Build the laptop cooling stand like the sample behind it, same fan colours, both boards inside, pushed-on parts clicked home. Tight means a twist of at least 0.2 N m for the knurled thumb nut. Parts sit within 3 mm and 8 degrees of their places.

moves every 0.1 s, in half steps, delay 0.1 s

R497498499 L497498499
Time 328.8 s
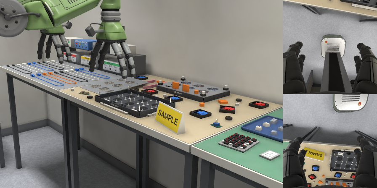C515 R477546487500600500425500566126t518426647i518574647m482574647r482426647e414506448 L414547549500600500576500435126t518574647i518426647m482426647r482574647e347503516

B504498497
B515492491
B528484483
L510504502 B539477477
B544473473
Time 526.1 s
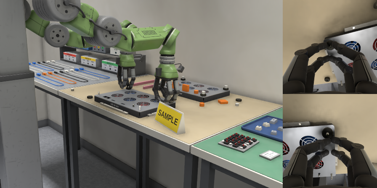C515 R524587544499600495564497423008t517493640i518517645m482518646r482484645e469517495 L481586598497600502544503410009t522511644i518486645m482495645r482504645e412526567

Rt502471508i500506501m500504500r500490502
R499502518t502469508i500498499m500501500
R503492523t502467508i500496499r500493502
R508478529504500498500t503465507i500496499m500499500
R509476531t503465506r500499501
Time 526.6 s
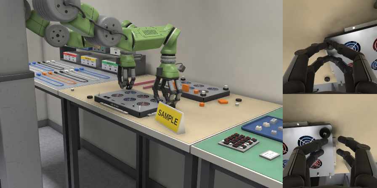C515 R525586545498600497564498423038t518472648i518526647m482525646r482473647e470516496 L481586598497600502544503410009t521511644i518486645m482495645r482504645e412526567

Rt500505499r500503500
Rt499518498i500499500r500504499
Rt499519498i500499500
R499498498
Rr500501500
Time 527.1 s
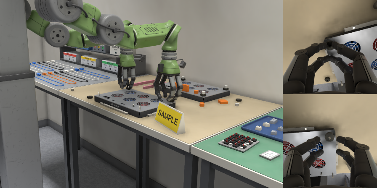C515 R526584547499600497564498423034t519474647i518524647m482524646r482476647e471516497 L481586598497600501543502410009t521511644i518486645m482495645r482504645e412526567

hold
R500498500t500501500
hold
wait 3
R498500501500498500500
R502498499500482500500
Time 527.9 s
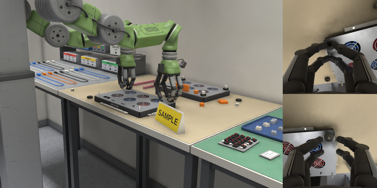C515 R527584547499600497564498423031t519476647i518524647m482524646r482476647e471516497 L481586598497600501543502410009t521511644i518486645m482495645r482504645e412526567

R503498497500462500500
R504500494500444500500
R506506493500434500500
R508506494500430500500
R509506496500430500500
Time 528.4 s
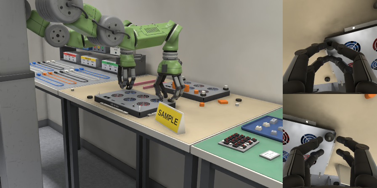C515 R528584546500600497590498457031t519476647i518524647m482524646r482476647e471518497 L481586598497600501543502410009t521511644i518486645m482495645r482504645e412526567

R508510499502438499500
R506514498500448500500
R504508498499470498500
R500502500
hold
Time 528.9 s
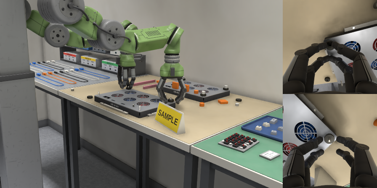C515 R530587546502600497600498500031t519476647i518524647m482524646r482476647e471520497 L481586598497600501543502410009t521511644i518486645m482495645r482504645e412526567

R497500499500500500500
hold
Rt500503500i500497500m500498500r500503500
Rt500505500i500495500m500495500r500505500
R496500500t500505500i500495500r500505500
Rt500505500i500495500m500495500r500505500
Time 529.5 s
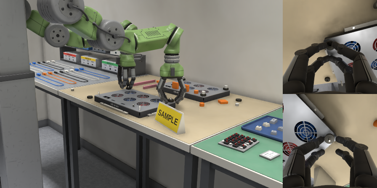C515 R530587546502600497600498500024t519481647i518520647m482520646r482480647e471520496 L481586598497600501543502410009t521511644i518486645m482495645r482504645e412526567

Rt500499500i500499500m500495500r500505500
Rt500499500m500495500r500505500
Rm500495500r500505500
Rm500495500r500505500
Rm500495500r500505500
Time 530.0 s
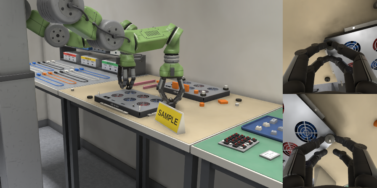C515 R530587546502600497600498500023t519481647i518520647m482513647r482487647e471520496 L481586598497600501543502410009t521511644i518486645m482495645r482504645e412526567

Rm500495500r500505500
R498500501500502500500m500495500r500505500
R497500499500510500500m500495500r500505500
R496500500500518500500m500495500r500505500
R494500501500526500500t500507498i500489497m500491496r500509496
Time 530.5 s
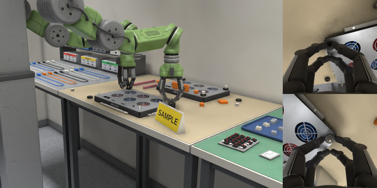C515 R529587546502600497600498493024t519481647i518520647m482507647r482493647e471520496 L481586598497600501543502410009t521511644i518486645m482495645r482504645e412526567

R494500501500532500500t500520492i500472487m500475485r500525484
R494500501500534500500t500530484i500458475m500462471r500538470
R494500501500532500500t500531482i500456471m500460468r500540467
R494498502499530498500t500532482i500455471m500460468r500540468
R497498503499524498500
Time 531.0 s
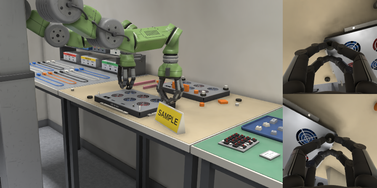C515 R528587546501600497594498465018t518484645i518518646m482505645r482496645e471518496 L481586598497600501543503410009t521511644i518486645m482495645r482504645e412526567

R499498503500514500500
Rt502530483
hold
hold
R498500501500500500500 L498500501500500500500
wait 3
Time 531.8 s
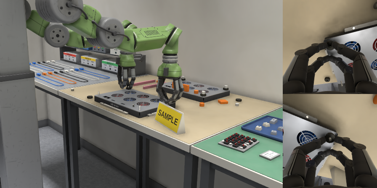C515 R528587546500600496592498460017t518484645i518517646m482505645r482496645e471518496 L481586598497600501544503410009t521511644i518486645m482495645r482504645e412526567

R498498501500500500500 L498500501500500500500
hold
Rm500461468r500539468 Lm500539467r500461467
Rm500462468r500538468 Lm500538467r500462467
R498498501500500500500 L498500501500500500500i500542470
Rm500463469r500537468 Lm500537468r500463468
Rm500464469r500536468 Lm500536468r500464468
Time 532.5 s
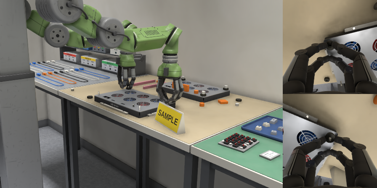C515 R528587546500600496592499461017t518484645i518517646m482505644r482496644e471518496 L481586598497600501545503411009t521512644i518486645m482495644r482504644e412526567

Rm500465469r500535469 Lr500465468
Rt500525487i500463479m500472477r500528477 Lm500535469r500466469
Rt500510496i500484494m500492494r500509494 Lt498480488i500533480m500524480r500476480
Rt500499500i500500501m500506502r500494502 Lt499497497i500511494m500499497r500501497
Ri500501500m500507502r500492502 Lt499511502i500492501m500476504r500524504
R497500499t500499500i500501500m500507502r500492502 Lt499514503i500487502m500473506r500527506
Rt500499500i500501500r500495501 Lt498515503i500485503m500478505r500522505
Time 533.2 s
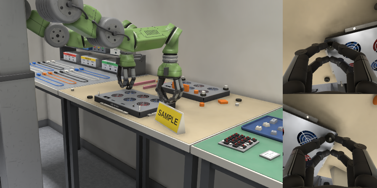C515 R528587546500600496592498461022t518482646i518520647m482510644r482490644e471518496 L481586599497600502545503411014t520515644i518485644m482485644r482515644e412526567

Rt500495500i500504500m500506501r500495501 Lt498510502i500492502m500491502r500509502
Rt501490500i500508499m500514501r500487501 Lt499502500i500498500m500499500r500501500
Rt501492500i500509499m500513501r500487501 Lt500498500m500502500r500498500
Rt500494501i500504500r500490501 Lr500497500
Rt500497501i500499501m500504501 L497498499m500502500
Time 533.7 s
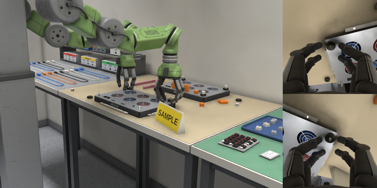C515 R527587546500600496592499461039t519473646i518528646m482524646r482476646e471518496 L481586599497600501544503410035t519526647i518475647m482471647r482529647e412526567

Lm500502500r500498500
Ri500497500 Lm500502500
Rt500498501m500499500 Lr500499500
Rr500501500 Lr500499500
Lm500501500r500499500
R497498499m500499500 L499496498r500499500
R500480500501500497500m500499500 L497482499498498501500m500501500r500499500
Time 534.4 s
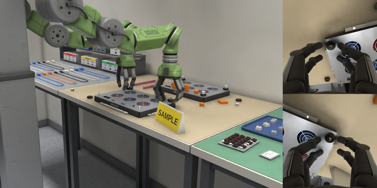C515 R527587546500600497592499461038t519471647i518525646m482526647r482475646e471518496 L481585599497600501544503410034t519525647i518475646m482474647r482526647e412526567

R502460504501494497500 L493464499498492501500
R507456506500464500500t500502500 L484454509500464500500
R509462505499432503500t500504499 L473456523502432499500
R514472507499414503500 L466464537502414499500
R519480509502408504500 L459476546502410499500
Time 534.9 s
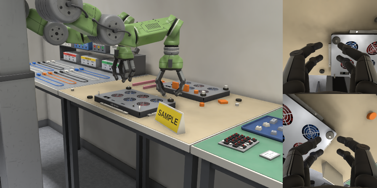C515 R530577547501600497600499501036t519474647i518525646m482525647r482475646e472516497 L476575603497600500577502436034t519525647i518475646m482475647r482525647e410524568

R524484509502408504500t500501500 L458482549503410501500
R524486511503408503500 L456484549503410501500
R526490510503408501500 L456484549502410499500
R526490510503408501500 L455484548504408498500
R524490511503408501500e528512519 L457482547503408501500e495502504
